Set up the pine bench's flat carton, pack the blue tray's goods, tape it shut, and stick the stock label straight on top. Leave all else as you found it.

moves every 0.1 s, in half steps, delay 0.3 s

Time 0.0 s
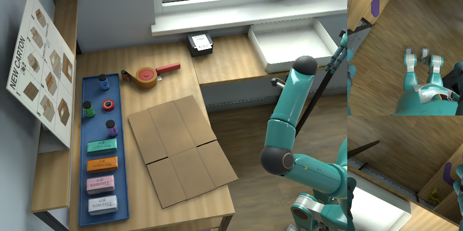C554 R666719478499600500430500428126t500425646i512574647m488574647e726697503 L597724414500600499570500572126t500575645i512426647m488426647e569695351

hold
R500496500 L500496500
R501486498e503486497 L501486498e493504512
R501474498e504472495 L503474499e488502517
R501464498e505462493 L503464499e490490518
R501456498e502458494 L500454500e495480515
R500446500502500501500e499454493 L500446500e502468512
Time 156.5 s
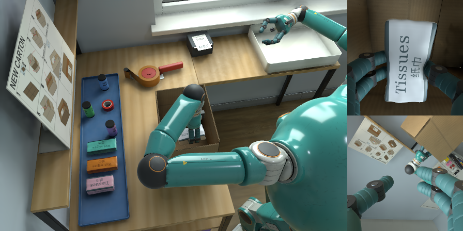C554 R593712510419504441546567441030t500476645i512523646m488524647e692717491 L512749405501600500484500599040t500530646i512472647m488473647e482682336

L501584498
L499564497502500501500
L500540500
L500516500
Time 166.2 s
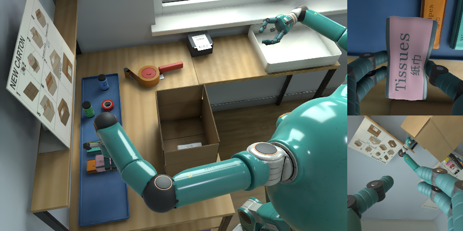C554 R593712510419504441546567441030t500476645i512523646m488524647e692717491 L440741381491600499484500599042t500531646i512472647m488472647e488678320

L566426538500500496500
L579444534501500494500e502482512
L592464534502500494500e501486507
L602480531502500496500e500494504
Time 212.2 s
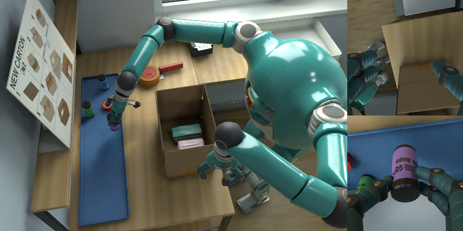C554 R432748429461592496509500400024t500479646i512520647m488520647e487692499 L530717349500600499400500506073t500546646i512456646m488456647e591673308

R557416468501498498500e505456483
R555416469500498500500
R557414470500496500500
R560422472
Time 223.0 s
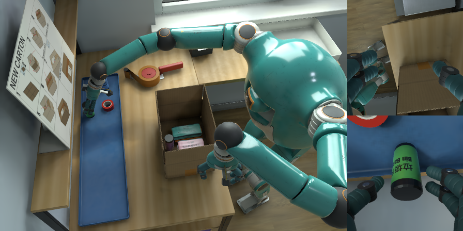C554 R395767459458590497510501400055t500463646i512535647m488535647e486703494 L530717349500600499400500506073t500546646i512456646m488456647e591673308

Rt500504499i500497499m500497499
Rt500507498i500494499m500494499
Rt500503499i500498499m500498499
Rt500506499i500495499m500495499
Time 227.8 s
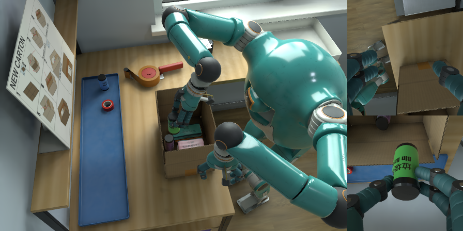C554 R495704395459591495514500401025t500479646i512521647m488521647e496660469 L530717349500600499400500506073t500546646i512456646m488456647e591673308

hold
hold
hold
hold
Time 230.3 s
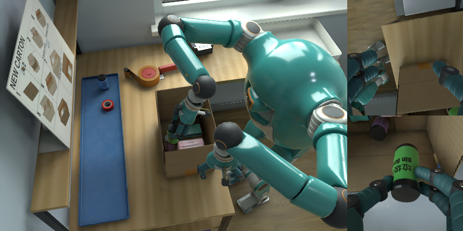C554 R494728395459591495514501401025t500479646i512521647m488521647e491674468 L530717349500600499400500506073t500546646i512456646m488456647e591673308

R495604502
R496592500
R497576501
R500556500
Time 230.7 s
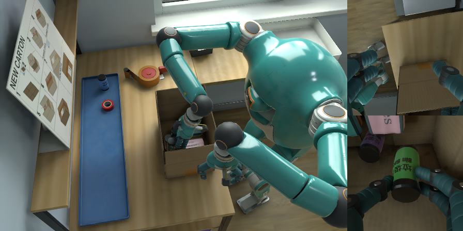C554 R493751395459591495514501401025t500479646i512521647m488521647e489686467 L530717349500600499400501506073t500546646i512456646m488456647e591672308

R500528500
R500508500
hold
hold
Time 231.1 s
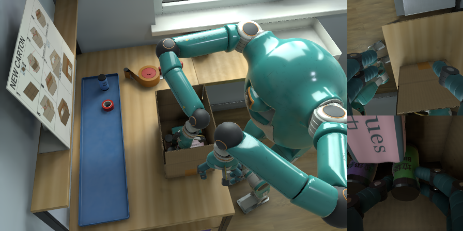C554 R492766396459591495514501401025t500479646i512521647m488521647e489694466 L530717349500600499400500506073t500546646i512456646m488456647e591672308

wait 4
Rt500501500i500499500m500499500
Rt500496500i500503500m500503500
Rt500489500i500510500m500510500
Rt500486500i500514500m500513500
Rt500488500m500511500
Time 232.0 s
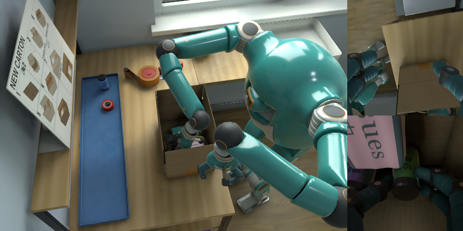C554 R492766395459591495514500401026t500478646i512521647m488522647e489694466 L530717349500600499400500506073t500546646i512456646m488456647e591672308

hold
hold
hold
hold
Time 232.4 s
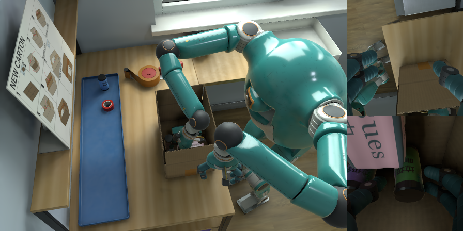C554 R492766395459591495514500401053t500464646i512534647m488534647e489694466 L530717349500600499400500506073t500546646i512456646m488456647e591672308

hold
hold
hold
R500492500
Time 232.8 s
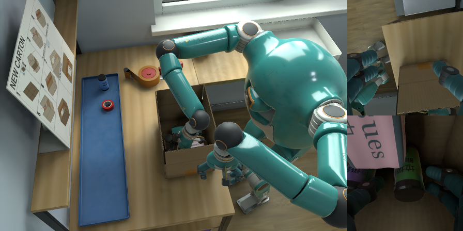C554 R492766395459591495514500401055t500463646i512535647m488535647e489694466 L530717349500600499400500506073t500546646i512456646m488456647e591672308

R500460500e498470504
R500426500e501448507
R503412499
R504408500
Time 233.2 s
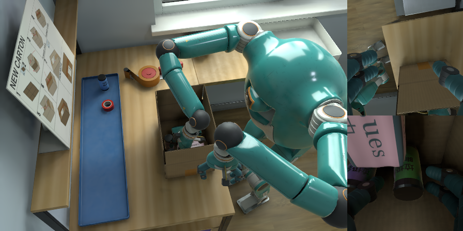C554 R492762395459591494514500401055t500463646i512535647m488535647e489691466 L530717349500600499400500506073t500546646i512456646m488456647e591673308

R506414502
R503410499
R503412499
R504412500
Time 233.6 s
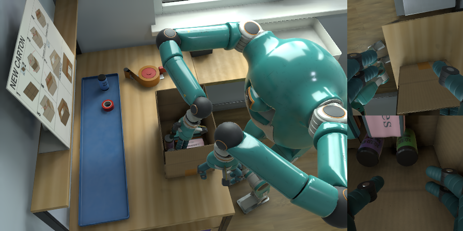C554 R493743396459591494514500401055t500463646i512535647m488535647e490680468 L530717349500600499400501506073t500546646i512456646m488456647e591672308

R504412500e514448502
R504420500
R502454501
hold
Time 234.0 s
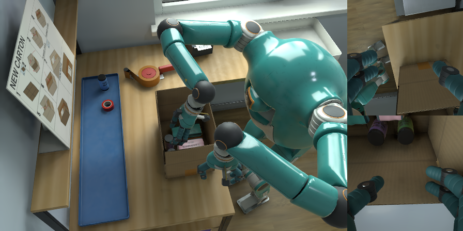C554 R494724396459591494514500401055t500463646i512535647m488535647e492670469 L530717349500600499400500506073t500546646i512456646m488456647e591673308

hold
hold
R500500500
Ri500501500
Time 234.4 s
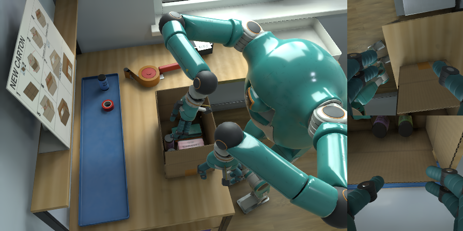C554 R494718396459591495514500401055t500463646i512535647m488535647e493667469 L530717349500600499400500506073t500546646i512456646m488456647e591673308

R485500524500500496500t500493500i500508500m500508500
R462502562501500492500
R446502590501498487500
R441502594501498487500
R442502593501500487500e499510602
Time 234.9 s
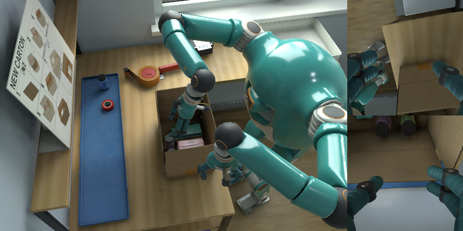C554 R491718402462592495514500401064t500459646i512540647m488540647e492668476 L530717348500600499400500506073t500546646i512456646m488456647e591673308

R445502592504500486500e506508596
R444502593504500486500e511510590
R442502593503498488500e517508586
R438512587502498490500
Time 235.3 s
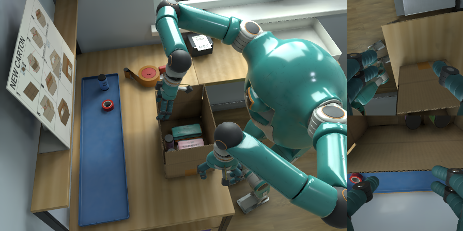C554 R478718422471596496515500401069t500456646i512542647m488543647e491671499 L530717349500600499400500506073t500546646i512456646m488456647e591673308

R433526578501500492500
R429538567500500496500
R425552557
R424558550501498503500
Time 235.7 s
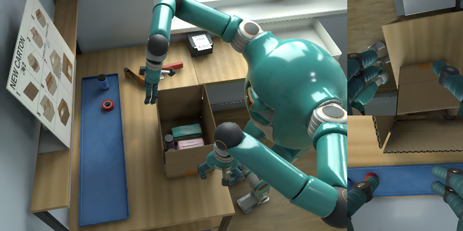C554 R465721441479598496516500401069t500456646i512542647m488543647e494674516 L530717349500600499400500506073t500546646i512456646m488456647e591673308

R423562547
R425562546
R425562546498498504500e502520512
R424562545
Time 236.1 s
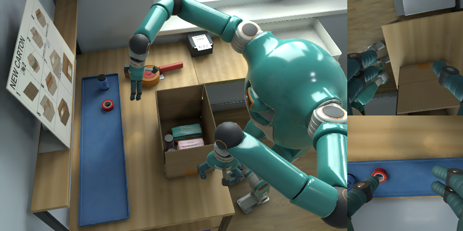C554 R449733453479598496517500401069t500456646i512542647m488543647e495680521 L530717349500600499400500506073t500546646i512456646m488456647e591673308

R425560546500500504500
R425562546500500504500
R424562545498498504500
R444546533
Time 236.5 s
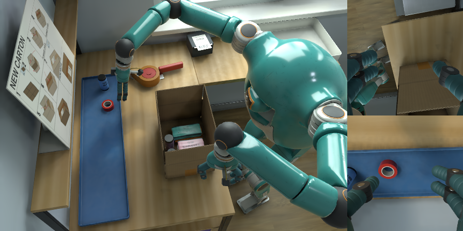C554 R432747463477597496518500402069t500456646i512542647m488543647e494686522 L530717349500600499400500506073t500546646i512456646m488456647e591673308

R477520514
R497502501501500503500
hold
hold
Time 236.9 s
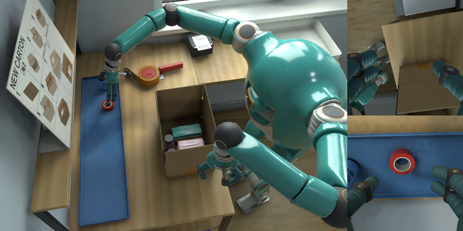C554 R420757470476597495519500402069t500456646i512542647m488543647e493691520 L530717349500600499400500506073t500546646i512456646m488456647e591673308

R493522501
R482556501
R476578500
R475576502e491534474
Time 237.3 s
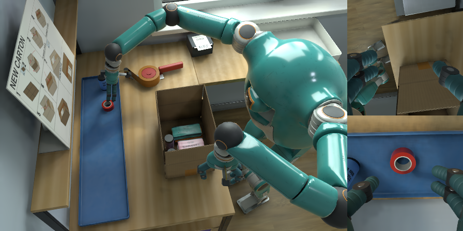C554 R420758470475597496519500402069t500456646i512542647m488543647e492692519 L530717349500600499400500506073t500546646i512456646m488456647e591673308

R480564500499500502500
R486554498
R492536499
hold
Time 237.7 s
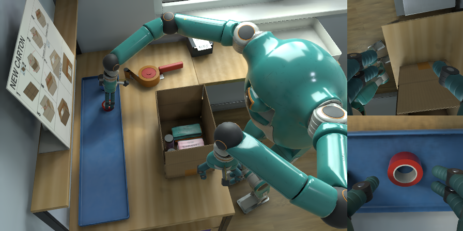C554 R415774471475597495519500402069t500456646i512542647m488543647e490700514 L530717349500600499400500506073t500546646i512456646m488456647e591673308

hold
R500500500
hold
Rt500505500i500495500m500495500
Rt500512500i500488500m500488500
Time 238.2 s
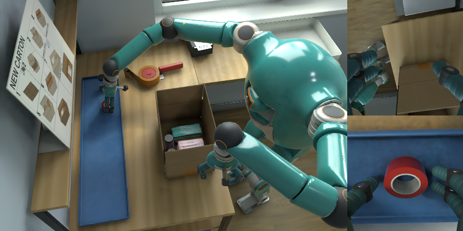C554 R414779470475597495519500402069t500456646i512542647m488543647e490703512 L530717349500600499400500506073t500546646i512456646m488456647e591673308

hold
Rt500502499i500498499m500498499
Rt500505499i500496499m500496499
Rt500509498i500494499m500494499
Rt500510498i500493499m500492499
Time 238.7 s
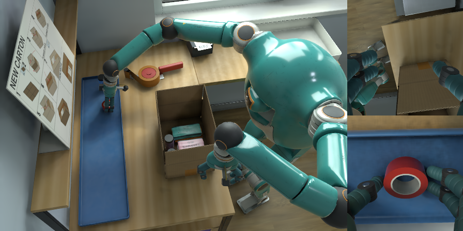C554 R414779470475597495519500402052t500465646i512534647m488534647e490703512 L530717349500600499400500506073t500546646i512456646m488456647e591673308

Rt500509498i500492499
Rm500492499
hold
hold
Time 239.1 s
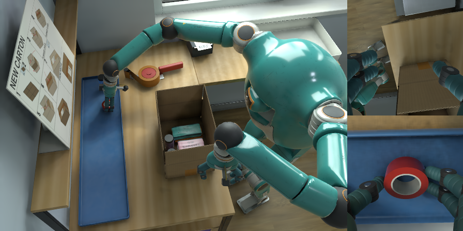C554 R414779470475597495519500402050t500467645i512533646m488533646e490703512 L530717349500600499400500506073t500546646i512456646m488456647e591673308

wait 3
R503490499
R510452498
R521416492
R539408476501500498500
R554418462e506454516
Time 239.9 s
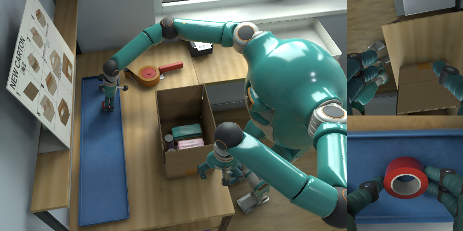C554 R415777470475597495519500402049t500466645i512533646m488533646e490701514 L530717349500600499400500506073t500546646i512456646m488456647e591673308

R559424454500502496500e507454509
R559428454
R558426453502502496500
R560426452502502496500
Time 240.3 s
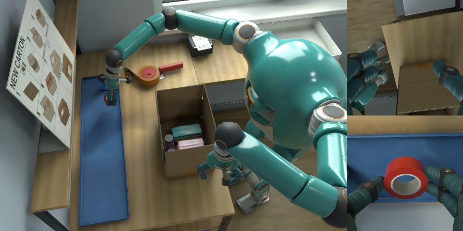C554 R424758464475597496519500402049t500466645i512533646m488533646e492690518 L530717349500600499400500506073t500546646i512456646m488456647e591673308

R558424451
R558424453500502496500
R558424453
R560428452e499462478
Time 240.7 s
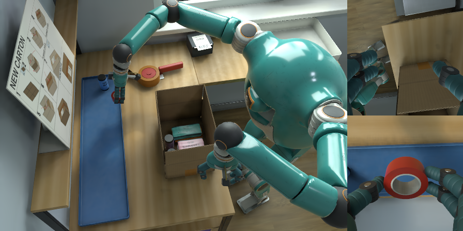C554 R437742454477597496517500401049t500466645i512533646m488533646e493683517 L530717349500600499400501506073t500546646i512456646m488456647e591673308

R566434454501502498500
R574442456502502496500
R584458458
R593474462502500496500
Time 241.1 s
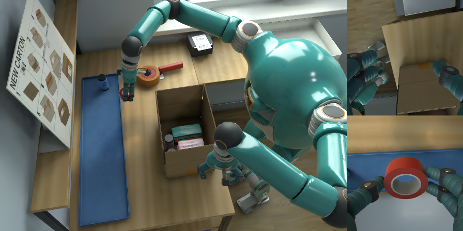C554 R448727445478598496516500401049t500466645i512533646m488533646e493678514 L530717349500600499400501506073t500546646i512456646m488456647e591673308

R597486468
R599492469499502497500
R600496470e500480474
R600494470502502496500
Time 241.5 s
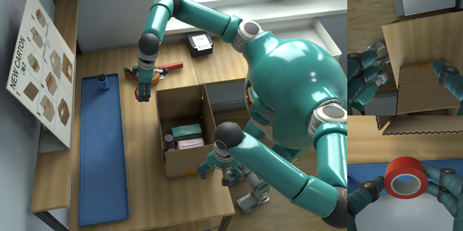C554 R466718436480598497515501401049t500466645i512533646m488533646e493673510 L530717349500600499400500506073t500546646i512456646m488456647e591673308

R602494470
R590496474
R553498484499500497500
hold
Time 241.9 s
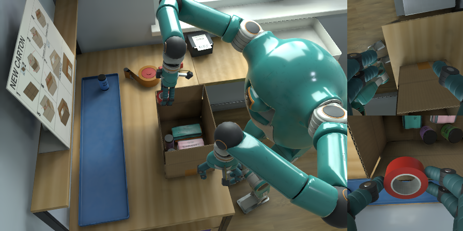C554 R491716428481598498514501401049t500466645i512533646m488533646e492668502 L530717349500600499400500506073t500546646i512456646m488456647e591673308

hold
hold
hold
R500506500
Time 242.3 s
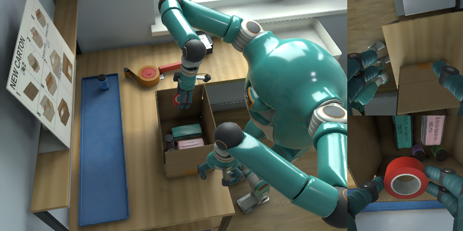C554 R501716425482598498514500401049t500466645i512533646m488533646e492667499 L530717349500600499400500506073t500546646i512456646m488456647e591673308

R500544500
R499584502
R499604502e487544499
R500604500e487544499
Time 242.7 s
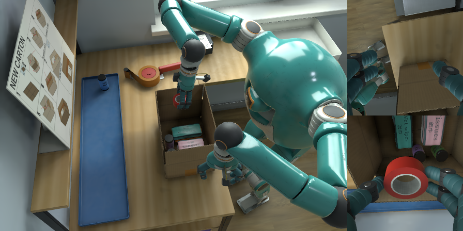C554 R500717425482598497514500401049t500466645i512533646m488533646e491669499 L530717349500600499400500506073t500546646i512456646m488456647e591672308

R502604501e487552494
R502602501e488550497
R500600500499500497500
R500594500
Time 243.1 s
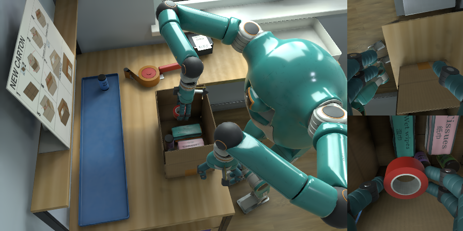C554 R500740425483598498514500401049t500466645i512533646m488533646e488680498 L530717349500600499400500506073t500546646i512456646m488456647e591673308

R499574502500500500500
R502552501
R502528501
hold
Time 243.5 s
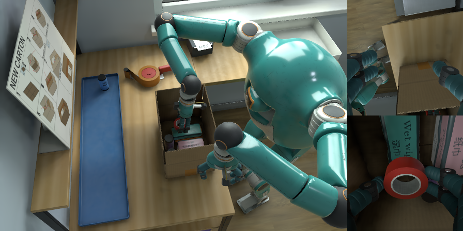C554 R500759426484599498514500401049t500466645i512533646m488533646e487688497 L530717349500600499400500506073t500546646i512456646m488456647e591673308

R500500500
R500500500
hold
Rt500507499i500495499m500494499
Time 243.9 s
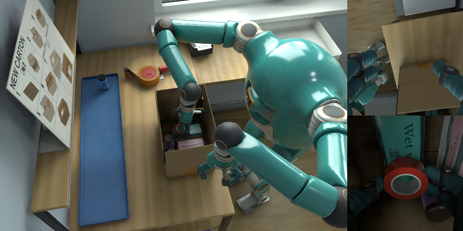C554 R500766426483599498514500401049t500466645i512533646m488533646e487693496 L530717349500600499400500506073t500546646i512456646m488456647e591673308

Rt500502500i500498500m500498500
Rt500499500i500501500m500501500
Rt500498500i500502500m500502500
Rt500497500i500504500m500504500
Rt500496500i500505500m500504500
Rt500492500i500508500m500508500
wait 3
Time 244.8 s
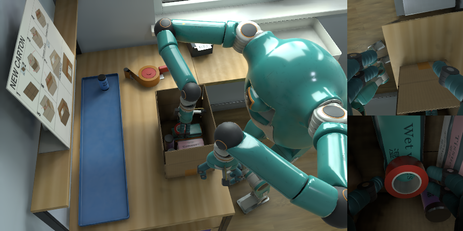C554 R500766426483599498514500401058t500462646i512537647m488537647e487693496 L530717349500600499400500506073t500546646i512456646m488456647e591673308

hold
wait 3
R500494500
R500462500
R500428500
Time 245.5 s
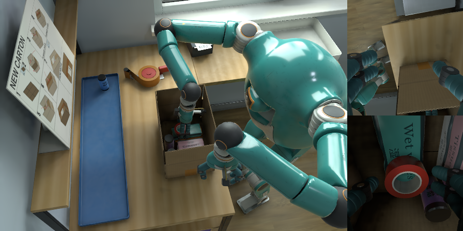C554 R500766426483599498514500401069t500456645i512542647m488543647e487693496 L530717349500600499400500506073t500546646i512456646m488456647e591673308

R502414501
R504414500e508446508
R504412500
R502412501
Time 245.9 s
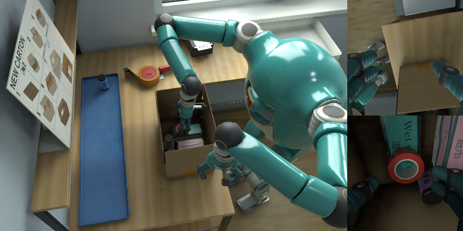C554 R500755426483599498514500401069t500456645i512542647m488543647e487688497 L530717349500600499400500506073t500546646i512456646m488456647e591673308

R503410499
R503410499
R504412500
R504420502
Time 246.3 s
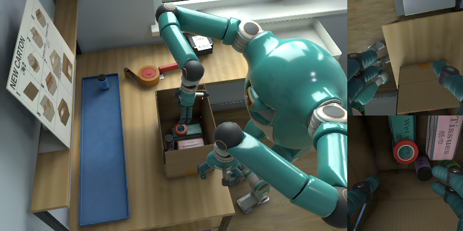C554 R502734426483599498514500401069t500456645i512542647m488543647e490675499 L530717349500600499400500506073t500546646i512456646m488456647e591673308

R502450501e511470500
Re505486498
hold
hold
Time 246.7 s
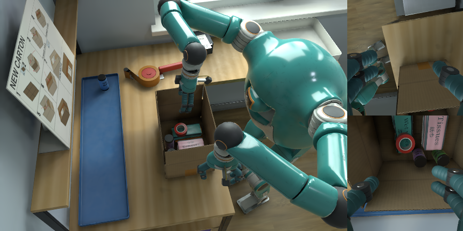C554 R502718426483599497514500401069t500456645i512543647m488543647e492669499 L530717349500600499400500506073t500546646i512456646m488456647e591673308

hold
R500500500
R482500512498500504500t500505500i500495500m500495500
R448502534499500508500
R423504552499498513500t500505500i500495500m500495500
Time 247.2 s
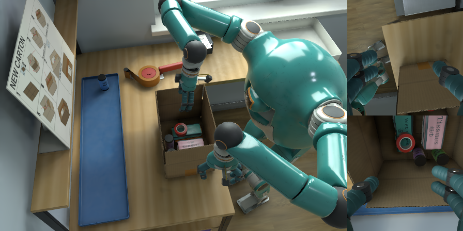C554 R502717426483599498514500401069t500456645i512543647m488543647e492667499 L530717349500600499400500506073t500546646i512456646m488456647e591673308

R417504555498498514500t500501500i500499500m500499500
R418502554498500514500t500508499i500494499m500494499
R418502554498500514500t500502500i500498500m500497500
R418506554499498513500t500509498i500493499m500493499e522510560
